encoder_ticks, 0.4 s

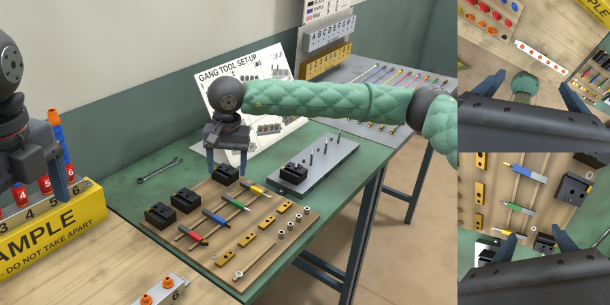R joints 62 73 -59 107 -96 97 -74, 698 -528 961, -1 0 -100, 96 26 -1, 72. L joints 107 28 -87 98 -74 98 -108, 744 6 1207, 0 0 -100, 0 -100 0, 110. Torso joints 642. Camera 350 268 1559, 33 -78 -53, -92 -40 0
2757,2879,1382,3263,953,3150,1206,72,3265,2369,1057,3165,1207,3167,814,110,642

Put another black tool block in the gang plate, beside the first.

2792,2754,1358,3191,905,3176,1579,72,3271,2369,1051,3166,1212,3163,815,110,641
